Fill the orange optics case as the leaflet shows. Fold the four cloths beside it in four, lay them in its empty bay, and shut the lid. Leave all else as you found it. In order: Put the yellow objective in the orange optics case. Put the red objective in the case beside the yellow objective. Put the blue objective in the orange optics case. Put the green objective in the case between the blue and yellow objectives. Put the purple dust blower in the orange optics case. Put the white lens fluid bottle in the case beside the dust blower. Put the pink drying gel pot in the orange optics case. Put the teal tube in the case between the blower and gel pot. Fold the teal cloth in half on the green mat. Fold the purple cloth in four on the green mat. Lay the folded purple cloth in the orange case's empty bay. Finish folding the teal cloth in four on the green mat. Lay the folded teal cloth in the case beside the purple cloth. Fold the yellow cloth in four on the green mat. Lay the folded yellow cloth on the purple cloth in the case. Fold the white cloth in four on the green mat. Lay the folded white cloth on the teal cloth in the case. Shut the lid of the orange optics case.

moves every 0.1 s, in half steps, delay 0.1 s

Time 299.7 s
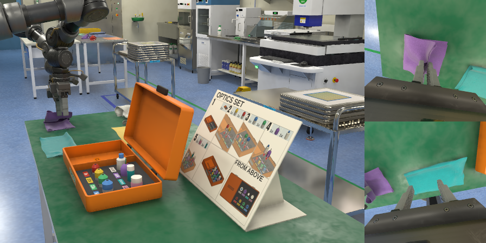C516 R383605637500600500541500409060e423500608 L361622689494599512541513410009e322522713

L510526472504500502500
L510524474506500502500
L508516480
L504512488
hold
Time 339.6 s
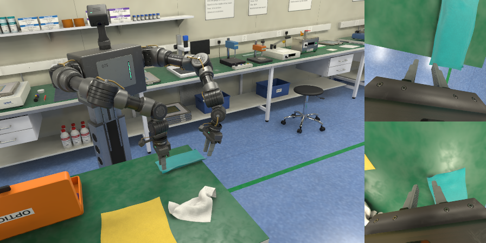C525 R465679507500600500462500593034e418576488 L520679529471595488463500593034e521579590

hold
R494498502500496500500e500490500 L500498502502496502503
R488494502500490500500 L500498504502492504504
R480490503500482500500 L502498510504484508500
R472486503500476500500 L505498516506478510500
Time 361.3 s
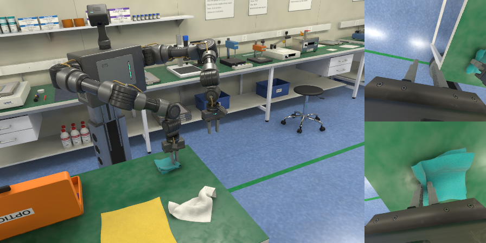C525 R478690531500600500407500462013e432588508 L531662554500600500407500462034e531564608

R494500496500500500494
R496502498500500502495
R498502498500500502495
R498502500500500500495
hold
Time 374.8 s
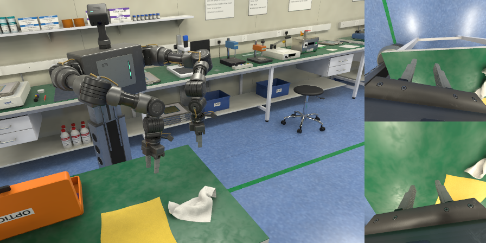C525 R456670489488599488568500427050e414572484 L510668535500600500515500401043e521574589

R504500500500500500500 L479504483500466500500e485492479
L481502483500468500500e487498478
L481504483500468500500
L483506485500466500500
L481506485500466500503
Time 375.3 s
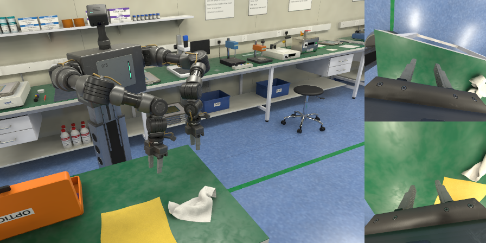C525 R458670489488598488568499427050e416572485 L505669530500600500544500410046e517575584

L481504485500468500500e485502485
L484504487500472500500e485492483
L488502490500480500500e490494486
L492502494500486500500
L498502498
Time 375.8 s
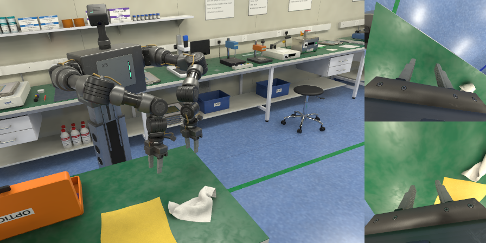C525 R458670489488598488568499427050e416572485 L501670527500600500566500424049e513576580

hold
hold
hold
B501500496
B505500485
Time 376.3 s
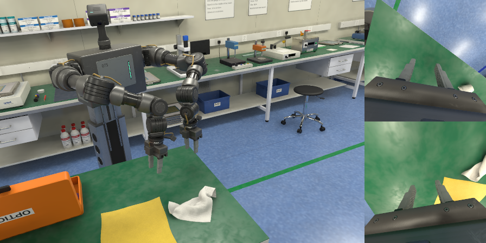C525 R458670489488598488568499427050e416572485 L501670526500600500569500427049e513576580

B511500469
R498502496 L498502494 B516499453
R496504492 B520499441
B523499434
B524498430
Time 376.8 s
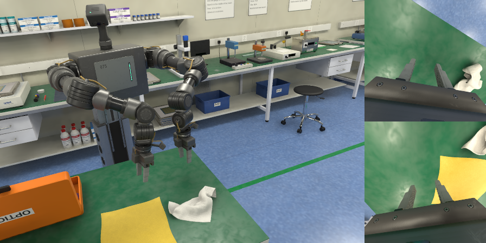C525 R443670473486598490556499417050e403572477 L491670503500600500556500417049e512576559

L498498502 B523498431
B521499438
B518499449
B514499461
R502498504 B508500477
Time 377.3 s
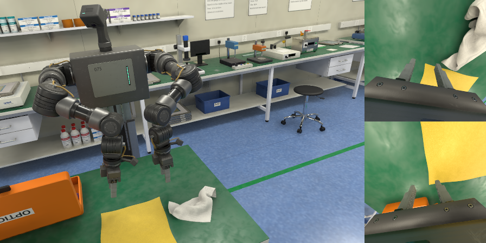C525 R416670454484599493536500407050e377572468 L470670473500600501536501407049e502576521

L504498504
R504496506 L506498506
hold
hold
hold
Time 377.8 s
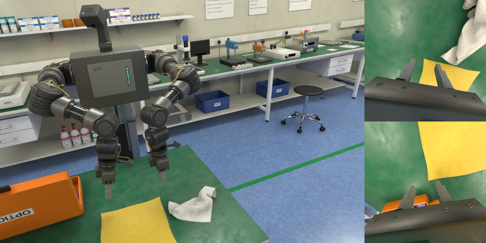C525 R414670454484598493534499406050e373572467 L468670470500600500534500406049e501576515

hold
R500500500
hold
hold
hold
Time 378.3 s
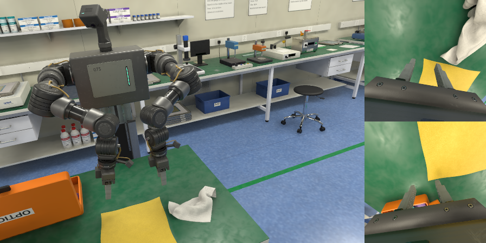C525 R414670453484598493534499406050e373572467 L468670470500600500534500406049e501576515

R498506494 L498506496
R494514490 L494514492
R489526482 L489526484
R485536473 L487536478
R483544467 L483544473
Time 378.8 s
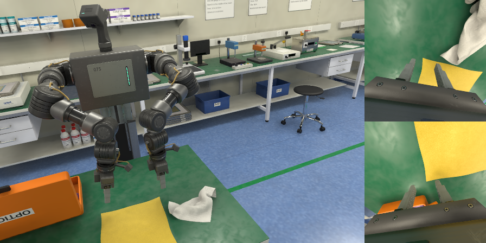C525 R413673451484598494534499406050e373574467 L467673468500600500534501406049e498578514

R483546465 L483548471
R483546469 L487548474
R487542474 L491544480
R489538484 L496536488498502498500
R494530492 L500530494
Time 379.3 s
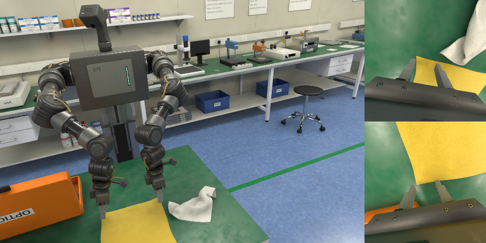C525 R408685443484598494534500406050e373583467 L463686462500600501534501406049e486588511

R496522496 L502522498498500500500
R500514498 L500516500
R502510502 L500510500
R502506502 L500506500
hold
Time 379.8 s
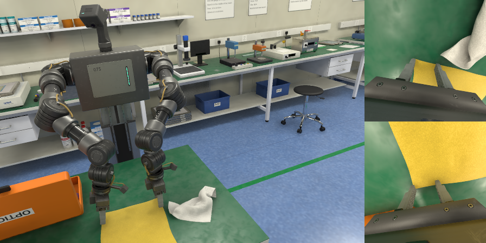C525 R408691441484598494534499406050e374587468 L463691461500600500533500406049e483592511

hold
R500504500500500500492 L500504500500500500492
hold
hold
R500504502500500500504
hold
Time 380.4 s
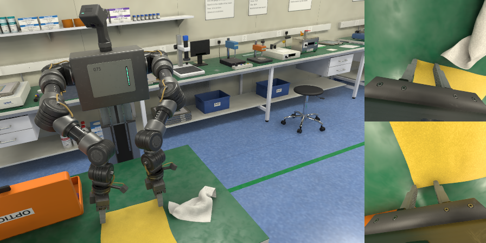C525 R408691442484598493534499406043e374587468 L463691461500600500533500406042e483592511

hold
R502504500500500500492 L500502500500500500492
hold
hold
hold
hold
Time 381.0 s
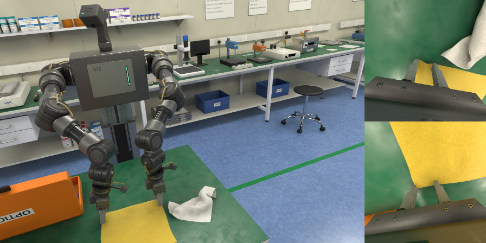C525 R408691442484598494534499406043e374587468 L463691461500600500533500406034e483592511

hold
hold
hold
R500504498500502500492 L500504500500500500493
hold
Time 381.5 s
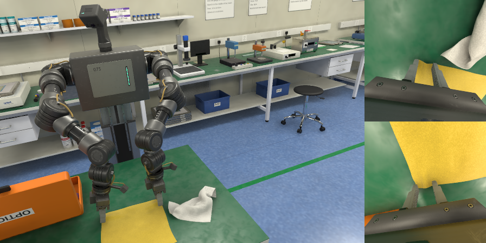C525 R408691442484598494534500406035e374587468 L463691461500600500533500406034e483592511

hold
hold
R500504498500500498492 L502502498502500500492
hold
hold
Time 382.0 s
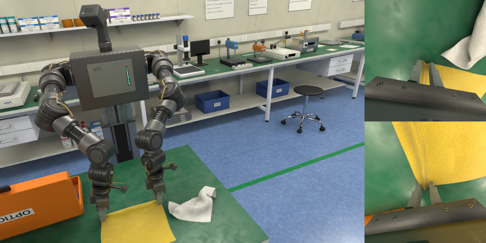C525 R408691442484599494533499406020e374587468 L463691461500600500533500406020e483592511

hold
R500504500500500502492 L500504500500500500492
hold
hold
hold
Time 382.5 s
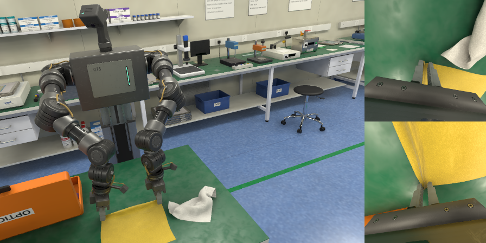C525 R408691442484598494533500406013e374587468 L463691461500600500533500406012e483592511

R500504500500500500495 L500504500500500500495
hold
R500504500500500500497
hold
L500502500500500500495
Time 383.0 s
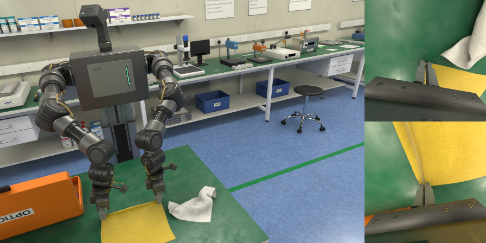C525 R408691441484598493533499406002e374587468 L463691461500600500533500406005e483592511

hold
hold
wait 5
R498498504 L500498504
R496490506 L498490506
R494476512 L496476512
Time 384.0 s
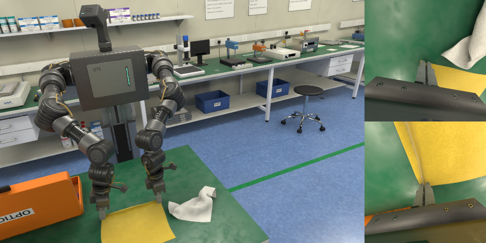C525 R408690442484598494533499406002e374587468 L463691461500600500533500406002e484592511

R493462520 L493460520
R487442538500500498500 L489440538
R486424557502500496500 L486424555e556442510
R484416565504500494500 L484416565e554436512
R484414567504502494500 L484412567e546430512
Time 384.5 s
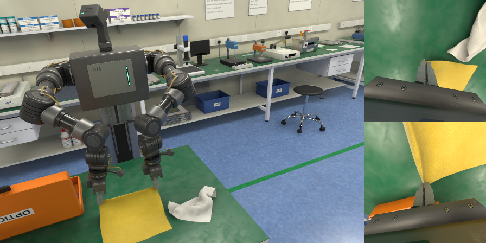C525 R405676451486599494534498406002e365577464 L460676471500600499533499406002e494583513

R488412568504504494500e466420497 L490410564502502500500e537418515
R492410566504504494500e474416503 L496410560502504500500e529404517
R498408566506506492500e470426505 L502408554502506500500e527406521
R504408568506508490500e472426509 L510408552502508500500e529420527
R514410568506510490500e485420517 L520412545502510500500e531418533
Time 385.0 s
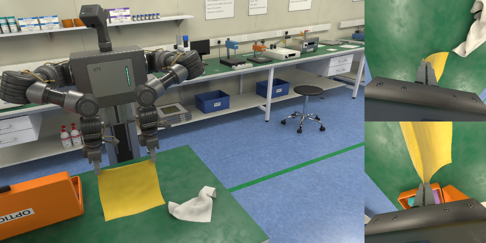C525 R403652469494600497530499405002e355558463 L459652486500600499530499405002e504561517

R524418569506510490500e495432518 L529420541502510500500e531416539
R538436569506516494500e519452517 L545436534502516500500e538434545
R550456566504522496500e545470518 L557456526502522500500e546458544
R562476562502524500500 L567474518502524500500e548478542
R568486556500524500500 L570486512502524500500e547486540
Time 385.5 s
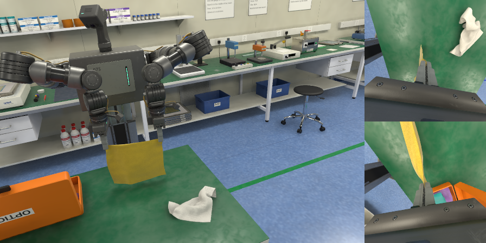C525 R412635487500600500516500401002e357542468 L469635495500600499515499401002e514543528

R566492554500522500500 L568492510500522500500e543492538
R558492548500520500500 L560492510500520500500
R541494537500514500500 L544492506500514500500
R525496523500508498500 L526496503500508498500
R508498510502504498500 L510498502500504498500
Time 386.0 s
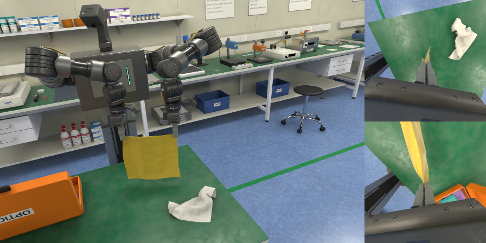C525 R427633499499600500499500400002e375541474 L485633498500600500499500400002e525541538

L502500500
R498500498
hold
hold
hold
